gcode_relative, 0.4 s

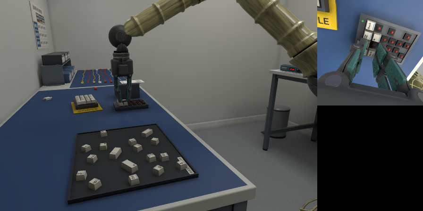R 820 -330 918, 0 0 -100, -95 -31 0, 24. Camera 652 521 1129, 3 -96 -28, -100 -3 -1

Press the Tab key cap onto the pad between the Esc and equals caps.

G91 G1 X-5.6 Y2.5 Z-13.6
